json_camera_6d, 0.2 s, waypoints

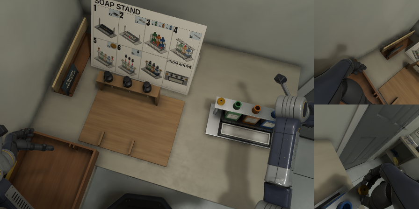R 464 44 969, 1 35 93, 97 -22 7, 18, tips 13 30 124, 24 63 125, 6 62 124, -10 41 62, -21 40 57. L -367 110 896, 60 -2 80, 75 36 -56, 96, tips 15 12 123, 21 -106 124, 4 -106 125, -13 -107 122, -28 -104 102. Base. Camera 1072, -1 -35 -94
{"right": {"position": [0.464, 0.044, 0.969], "rotation": [-0.235, -0.908, 0.347, 0.972, -0.223, 0.075], "gripper": 0.018, "thumb": [0.013, 0.030, 0.124], "index": [0.024, 0.063, 0.125], "middle": [0.006, 0.062, 0.124], "ring": [-0.010, 0.041, 0.062], "little": [-0.021, 0.040, 0.057]}, "left": {"position": [-0.367, 0.110, 0.896], "rotation": [0.277, -0.933, -0.229, 0.749, 0.359, -0.557], "gripper": 0.096, "thumb": [0.015, 0.012, 0.123], "index": [0.021, -0.106, 0.124], "middle": [0.004, -0.106, 0.125], "ring": [-0.013, -0.107, 0.122], "little": [-0.028, -0.104, 0.102]}, "base": [0.000, 0.000, 0.000]}

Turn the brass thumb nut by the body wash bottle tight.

{"right": {"position": [0.464, 0.043, 0.971], "rotation": [-0.020, -0.935, 0.354, 1.000, -0.021, 0.001], "gripper": 0.002, "thumb": [0.018, 0.053, 0.115], "index": [0.022, 0.051, 0.121], "middle": [0.005, 0.054, 0.121], "ring": [-0.010, 0.042, 0.057], "little": [-0.021, 0.041, 0.052]}, "left": {"position": [-0.367, 0.110, 0.897], "rotation": [0.277, -0.933, -0.228, 0.749, 0.359, -0.557], "gripper": 0.096, "thumb": [0.015, 0.012, 0.123], "index": [0.021, -0.106, 0.124], "middle": [0.004, -0.106, 0.125], "ring": [-0.013, -0.107, 0.122], "little": [-0.028, -0.104, 0.102]}, "base": [0.000, 0.000, 0.001]}
